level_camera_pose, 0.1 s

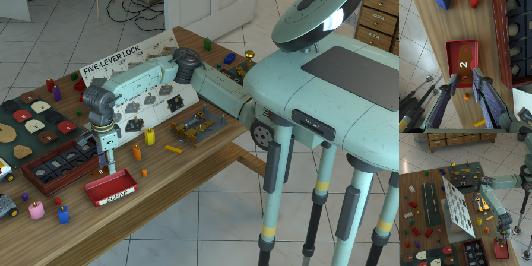R -282 1056 1162, 0 100 0, -50 0 87, 31. Base. Camera 1960, 0 63 78, 100 0 0
R429764540500600500450500587031 B500500500

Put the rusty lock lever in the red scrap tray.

R430771540500600500447500585022
